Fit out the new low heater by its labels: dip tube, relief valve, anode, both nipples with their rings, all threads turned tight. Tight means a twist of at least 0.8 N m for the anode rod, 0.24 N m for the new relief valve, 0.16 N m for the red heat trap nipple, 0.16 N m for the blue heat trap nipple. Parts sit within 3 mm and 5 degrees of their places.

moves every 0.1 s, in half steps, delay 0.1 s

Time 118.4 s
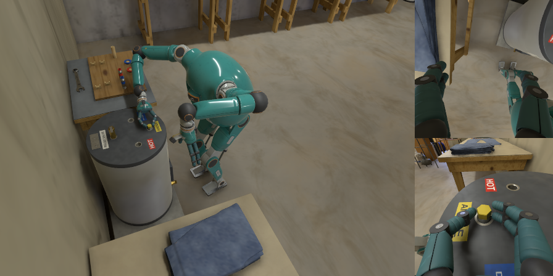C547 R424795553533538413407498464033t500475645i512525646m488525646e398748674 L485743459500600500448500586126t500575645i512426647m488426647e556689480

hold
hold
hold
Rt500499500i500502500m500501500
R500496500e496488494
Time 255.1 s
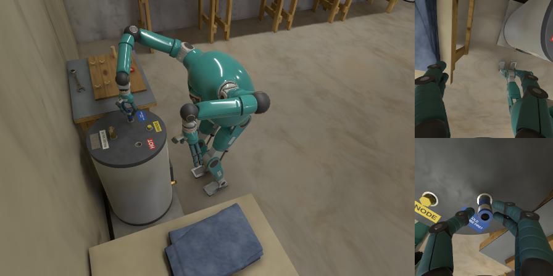C547 R394785567500600500402500519032t500475646i512524646m488524647e399698636 L487743458500600500448500586126t500575645i512426647m488426647e558689479

R499500502500384500500
R499500502500384500500
R499500504500384500500e494514509
R497500503499384502500
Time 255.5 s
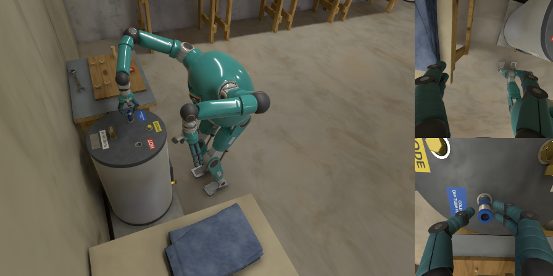C547 R394785568500600500423500436032t500475646i512524646m488524647e398701639 L487743458500600500448500586126t500575645i512426647m488426647e558689479

R498500499501386503500
R500500500502386501500e495514502
R497500501502384501500
R497500501500384500500e497510503
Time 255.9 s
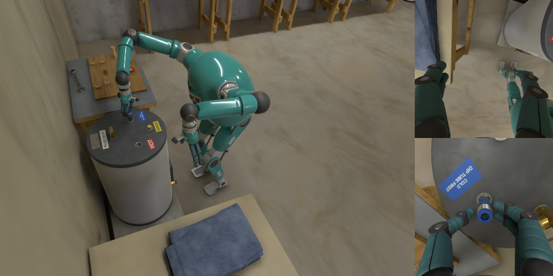C547 R394785568500600500500500400032t500475646i512524646m488524647e396705640 L487743458500600500448500586126t500575645i512426647m488426647e559689479

R498502499500386500500
R499500497500384500500
R498500499502384501500e497512503
R498500499502384501500
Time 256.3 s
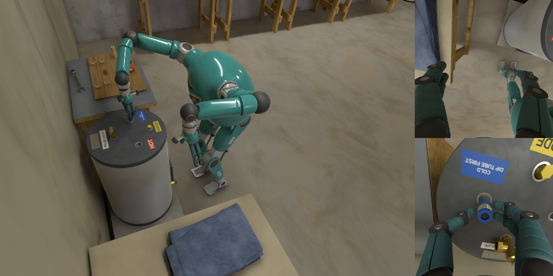C547 R393785568500600500583500445032t500475646i512524646m488524647e396708640 L487743458500600500448500586126t500575645i512426647m488426647e558689479

R499500497500384500500e498506499
R501500498500386500500
R501500498499386502500
R500502500501384503500e498508499
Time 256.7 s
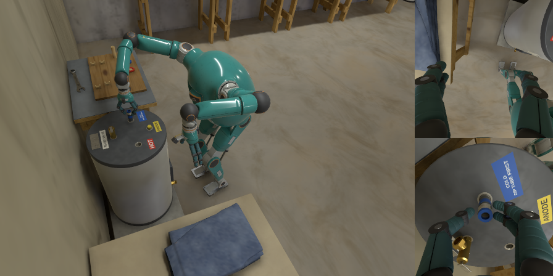C547 R393785568500600500598500518032t500475646i512524646m488524647e395710641 L487743458500600500448500586126t500575645i512426647m488426647e558688479

R501500498502382501500
R501500496500384500500t500505500i500496500m500495500
R501500498500384500500t500512500i500489500m500488500e499506502
R502500501500392500500t500509498i500494499m500494499
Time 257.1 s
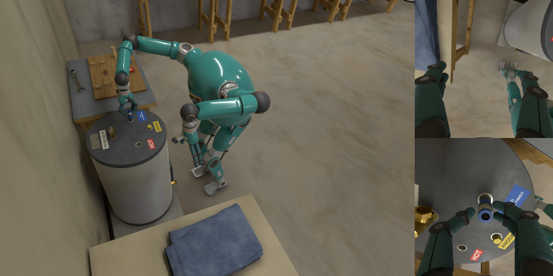C547 R393785567500600500540500592020t500481646i512519647m488519647e394712641 L487743458500600500448500586126t500575645i512426647m488426647e558689479

R502498501500432500500t500503500i500498500m500497500
Rt500506497i500496498m500495498
Rt500517493i500487496m500487495
R500500500500500500500t500527486i500479492m500478491
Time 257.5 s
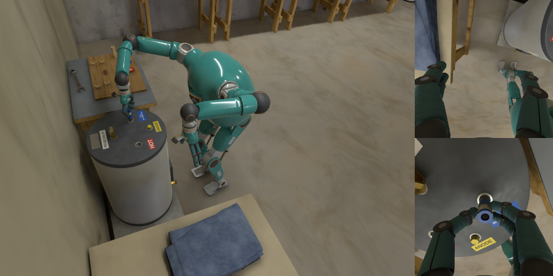C547 R394785567501600500521500598018t500483645i512517646m488518647e394713641 L487743458500600500448500586126t500575645i512426647m488426647e559689479

Rt500531483i500477490m500475489
R500498500500508500500
R500498500500548500500
R499498502500592500500t500529484m500477490e503490499
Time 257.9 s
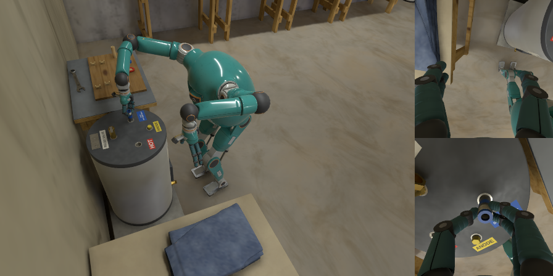C547 R393785567500600500544500590015t500484645i512516646m488516646e394713641 L487743458500600500448500586126t500575645i512426647m488426647e558689479

R499498502500612500500
R499498502500616500500e503490499
R499498502500616500500
R499498502498616499500e504486501
